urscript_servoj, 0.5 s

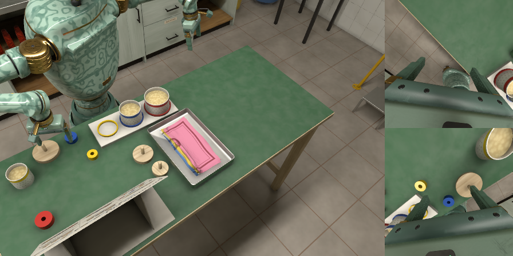R joints 88 107 -74 139 -120 110 -133, 279 -420 968, -1 0 -100, -77 -64 0, 99. L joints 83 67 -55 121 132 -131 -73, 450 330 1016, 18 3 -98, 17 -99 0, 110. Torso joints 273. Base. Camera 996 -743 1905, -26 54 -80, 87 49 5
servoj([1.5318, 1.8751, -1.2886, 2.4223, -2.0880, 1.9179, -2.3253]) # right
rq_move(26) # right
servoj([1.4424, 1.1760, -0.9634, 2.1151, 2.3100, -2.2934, -1.2716]) # left
rq_move(0) # left
set_torso([0.273])
set_base([0.000, 0.000, 0.0000])

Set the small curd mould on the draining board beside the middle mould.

servoj([1.5191, 2.0682, -1.3472, 2.2830, -2.0587, 1.8438, -2.5830]) # right
servoj([1.4471, 1.1766, -0.9644, 2.1163, 2.3142, -2.2964, -1.2684]) # left
set_torso([0.272])
set_base([0.000, 0.000, 0.0004])
